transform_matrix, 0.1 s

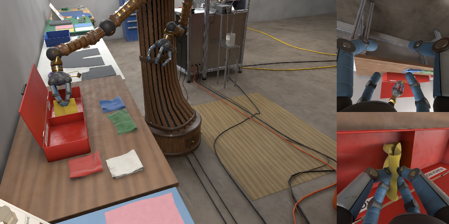R -12 -1059 941, 41 -30 -86, 7 -93 35, 4, tips 0 -11 180, 12 4 181, 1 13 180, -11 -2 181. L 56 -262 959, -13 -58 -81, 81 41 -42, 99, tips 0 60 179, 59 0 179, 0 -59 179, -60 0 179. Base. Camera 1195 -1753 1599, -50 70 -51, 83 56 -3
right matrix: 0.911 0.072 0.407 -0.012 0.205 -0.933 -0.296 -1.059 0.358 0.353 -0.864 0.941; gripper: 0.004; thumb: 0.000 -0.011 0.180; index: 0.012 0.004 0.181; middle: 0.001 0.013 0.180; ring: -0.011 -0.002 0.181
left matrix: -0.569 0.813 -0.127 0.056 0.709 0.407 -0.576 -0.262 -0.417 -0.418 -0.807 0.959; gripper: 0.099; thumb: 0.000 0.060 0.179; index: 0.059 0.000 0.179; middle: 0.000 -0.059 0.179; ring: -0.060 0.000 0.179
base: 0.000 0.000 0.000

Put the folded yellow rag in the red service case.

right matrix: 0.911 0.072 0.406 -0.015 0.205 -0.933 -0.295 -1.058 0.358 0.352 -0.865 0.943; gripper: 0.000; thumb: 0.000 0.005 0.171; index: -0.011 0.000 0.167; middle: 0.000 -0.009 0.167; ring: 0.012 0.000 0.166
left matrix: -0.569 0.813 -0.126 0.056 0.709 0.407 -0.576 -0.262 -0.417 -0.417 -0.807 0.959; gripper: 0.100; index: 0.060 0.000 0.179; middle: 0.000 -0.060 0.179
